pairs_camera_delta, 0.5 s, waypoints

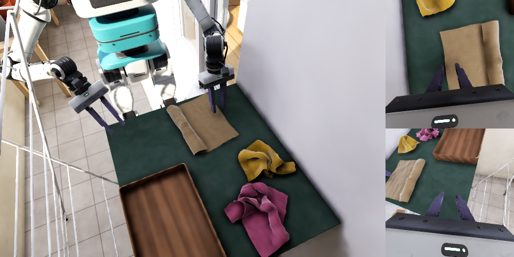R -284 -7 872, 54 75 39, -79 61 -8, 40. L 106 -87 961, 13 76 64, -89 38 -27, 36. Base. Camera 784, -3 -57 -82

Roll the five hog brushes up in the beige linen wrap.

R: position x=+0 y=+0 z=+0 grip=-1 | L: position x=+11 y=+12 z=+25 rotation rx=+2.2 ry=-0.8 rz=+0.6 | base forward=+0 left=+0 turn_left=+0.0
